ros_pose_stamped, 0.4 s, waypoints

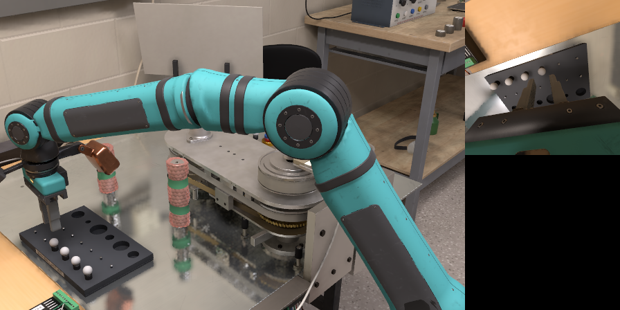R 773 -501 91, 0 0 -100, 43 -90 0, 29. Base. Camera 638 534 730, -22 -87 -45, -97 25 0
pose: {position: {x: 0.7727, y: -0.5010, z: 0.0914}, orientation: {x: -0.975, y: -0.221, z: 0.001, w: 0.001}}
gripper: {position: 0.0287}
base: {forward: 0.0000, left: 0.0000, turn_left: 0.000}

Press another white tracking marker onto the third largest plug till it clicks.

pose: {position: {x: 0.7746, y: -0.4991, z: 0.0673}, orientation: {x: -0.975, y: -0.221, z: -0.001, w: 0.001}}
base: {forward: 0.0001, left: 0.0001, turn_left: 0.000}
